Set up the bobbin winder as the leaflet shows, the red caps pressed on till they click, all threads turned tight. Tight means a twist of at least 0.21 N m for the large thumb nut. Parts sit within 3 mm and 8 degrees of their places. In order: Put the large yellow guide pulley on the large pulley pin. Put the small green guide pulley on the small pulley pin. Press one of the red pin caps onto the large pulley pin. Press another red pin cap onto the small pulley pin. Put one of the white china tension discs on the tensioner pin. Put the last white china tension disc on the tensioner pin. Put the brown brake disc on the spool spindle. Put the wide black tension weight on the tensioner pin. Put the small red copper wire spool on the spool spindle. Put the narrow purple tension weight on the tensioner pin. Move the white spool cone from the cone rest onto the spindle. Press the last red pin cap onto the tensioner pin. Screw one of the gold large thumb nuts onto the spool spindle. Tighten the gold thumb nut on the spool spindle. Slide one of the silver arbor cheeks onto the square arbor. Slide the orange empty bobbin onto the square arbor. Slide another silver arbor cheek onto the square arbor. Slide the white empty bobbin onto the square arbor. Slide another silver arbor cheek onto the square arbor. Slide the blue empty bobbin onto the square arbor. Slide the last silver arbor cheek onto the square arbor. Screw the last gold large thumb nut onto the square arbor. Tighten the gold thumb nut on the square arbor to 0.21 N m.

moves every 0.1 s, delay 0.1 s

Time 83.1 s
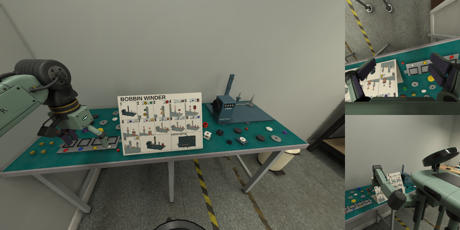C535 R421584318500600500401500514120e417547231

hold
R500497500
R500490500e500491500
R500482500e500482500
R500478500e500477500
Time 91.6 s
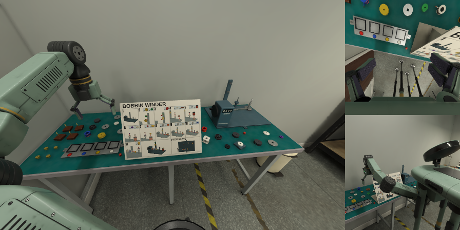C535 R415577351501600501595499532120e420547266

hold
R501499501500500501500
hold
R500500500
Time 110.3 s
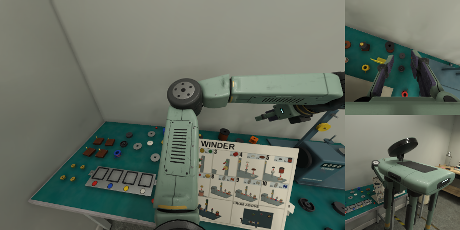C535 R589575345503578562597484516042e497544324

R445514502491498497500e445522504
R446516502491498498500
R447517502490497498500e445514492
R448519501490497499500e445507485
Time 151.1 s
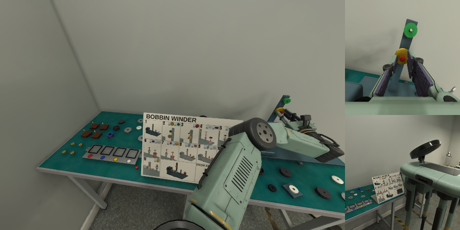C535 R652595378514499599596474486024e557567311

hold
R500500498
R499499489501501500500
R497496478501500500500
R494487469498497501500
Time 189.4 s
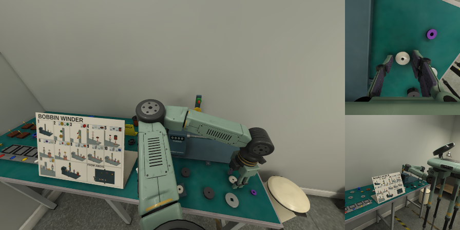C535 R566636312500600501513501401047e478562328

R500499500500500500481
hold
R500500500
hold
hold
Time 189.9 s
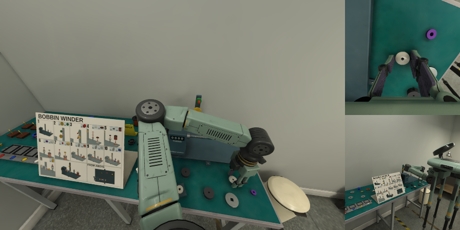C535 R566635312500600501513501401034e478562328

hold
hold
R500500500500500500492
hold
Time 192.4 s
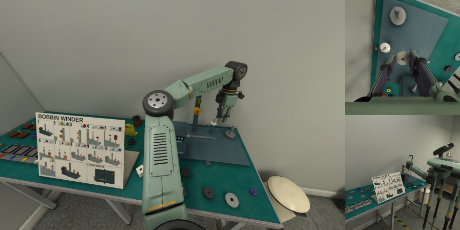C535 R562595375500600499512499401034e486553327

R498489535501500501500
R499494523
R500497512
hold
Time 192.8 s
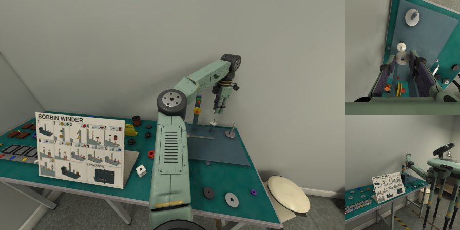C535 R561591387499600500512500401034e497553328

hold
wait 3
R501500500
hold
hold
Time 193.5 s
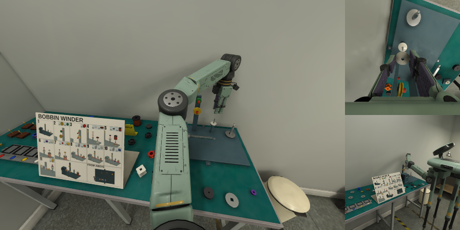C535 R561591388499600500512500401034e497553328

hold
R501507500
R501515500
R501523500
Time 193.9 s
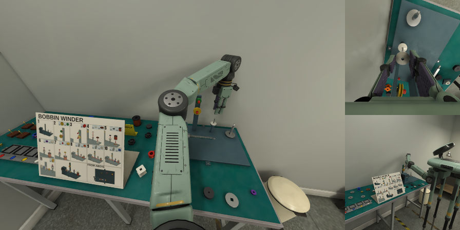C535 R562594388499600500512500401034e497554329

R501524500500500499500
R501519500
R500514500
R500509500
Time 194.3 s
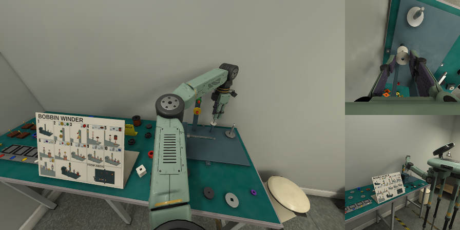C535 R562602388500600500512500401034e495558330

R500508500
R500508500
R500509500
R500513500
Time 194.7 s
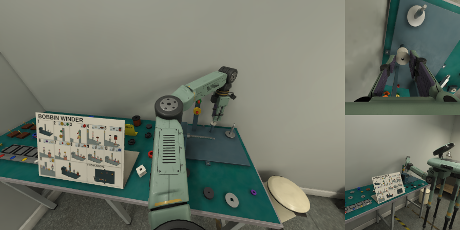C535 R562605388500600500512500401034e494559330

R500517500
R500518500
R500515500
R500509500
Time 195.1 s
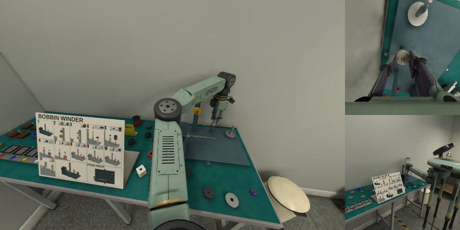C535 R562612388500600500512500401034e493562331

hold
hold
R500501500500500500513
hold
hold
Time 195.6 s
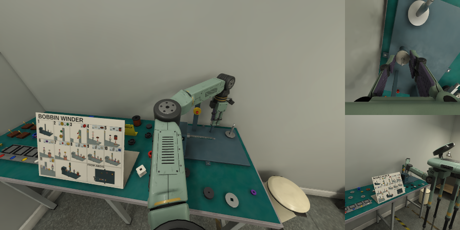C535 R562613388500600500512500401036e492563331

hold
hold
hold
R500495500
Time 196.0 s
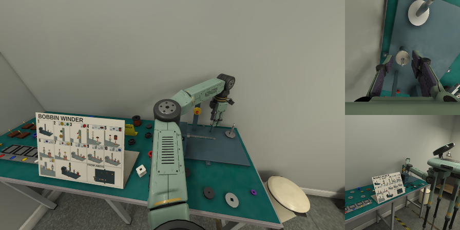C535 R562613388500600500512500401047e492563331

R500486500
R500474499
R499463498
R494461490500500500521
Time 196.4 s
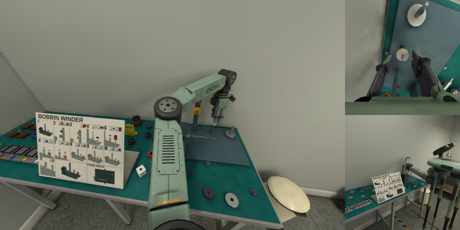C535 R562606387500600500512500401047e493560330

R486464476
R477471465501500500500
R471477459501501500500
R467482459
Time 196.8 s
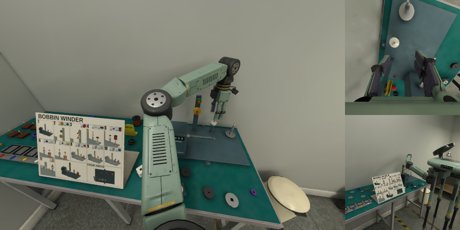C535 R554591375500600502512502401068e480550325

R462485461500500500500
R460487465500500500500
R460489469e457498479
R465491474
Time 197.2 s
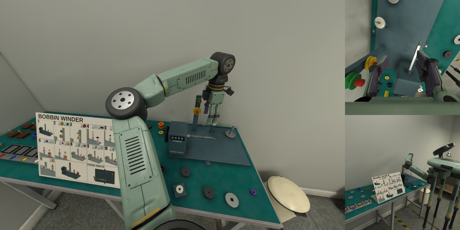C535 R538585360500600504511504401068e461547316

R475494481499500500500
R486497489
hold
hold
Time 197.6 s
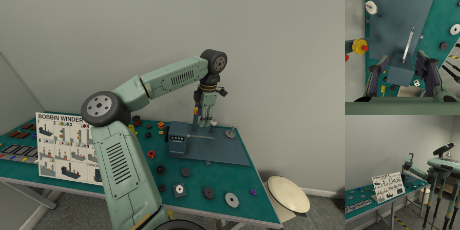C535 R531583355501600504511504401068e453547312

hold
B500501500
B500503500
B501506500
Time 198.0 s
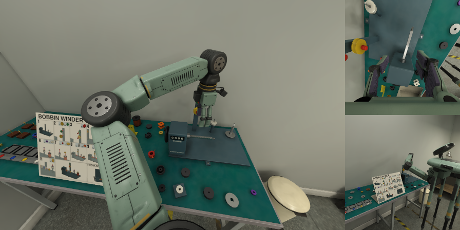C535 R531583355500600503511503401068e454547312

R499500500 B501510500
B501513500
B502517500
B502519500
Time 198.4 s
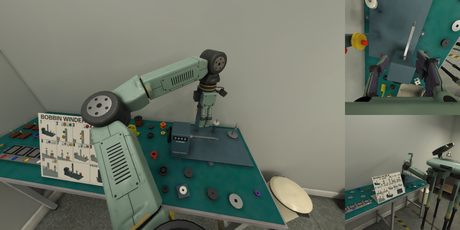C535 R531583355500600503511503401068e454547312

B503523500
B503525500
B503528500
B503531500
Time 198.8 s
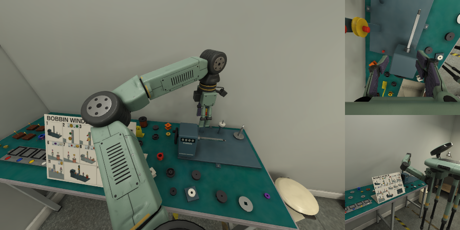C535 R531583355500600503511503401068e453547312

B503534500
B504536500
B504538500
B504540500
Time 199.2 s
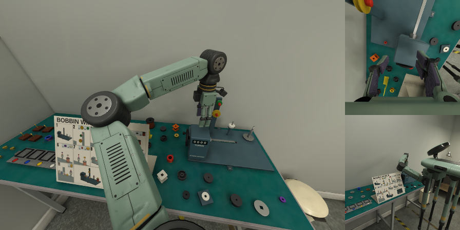C535 R531583355501600503511503401068e455547312

B504542500
B505542500
B505544500
B505546500
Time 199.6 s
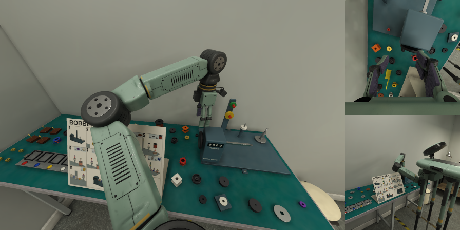C535 R530583355500600503511503401068e453547312

B505547500
B505547500
B505547500
B505548500
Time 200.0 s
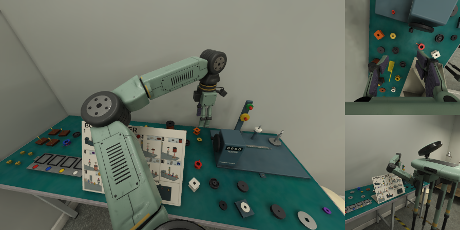C535 R531583355500600503511503401068e456547311

B505547500
B505547500
B505547500
B505546500
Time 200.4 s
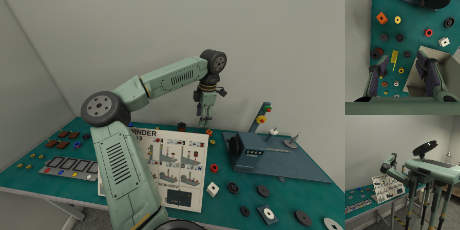C535 R531583355501600503511503401068e454547312

B505545500
B505544500
B504542500
B504540500
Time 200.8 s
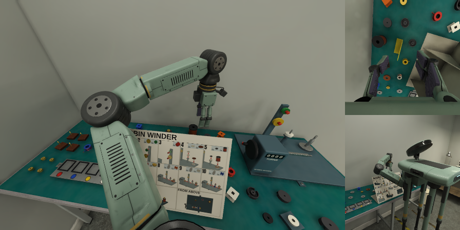C535 R531583355501600503511503401068e456547311

B504539500
B504536500
B503534500
B503531500
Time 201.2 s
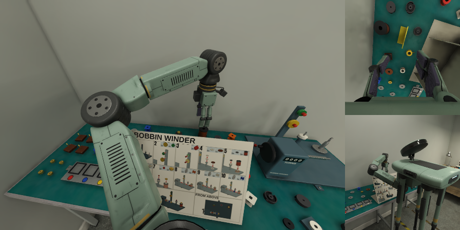C535 R531583355501600503511503401068e455547312

B503528500
B503525500
B503523500
B502520500
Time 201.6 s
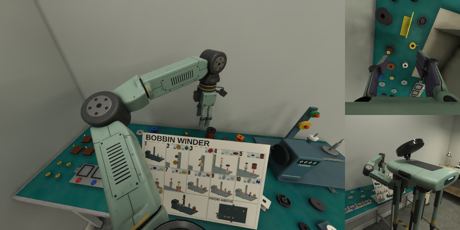C535 R531583355501600503511503401068e453547312

B502516500
B501514500
B501510500
B501507500
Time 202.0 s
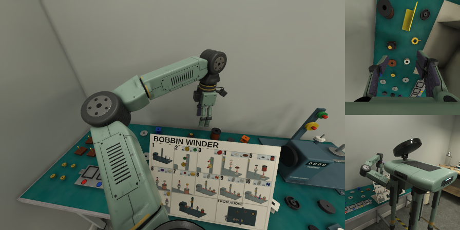C535 R531583355501600503511503401068e454547312

hold
hold
hold
hold
